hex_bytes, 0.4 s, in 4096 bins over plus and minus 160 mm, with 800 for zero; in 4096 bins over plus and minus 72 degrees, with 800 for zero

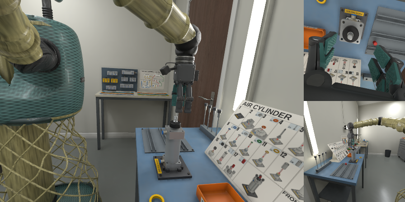R 112 125 492, 1 100 0, -3 0 100, 76. Base. Camera 376, 1 22 97, 100 -6 0

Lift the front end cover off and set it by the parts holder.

8BE76FA048027FE7794C9800800800
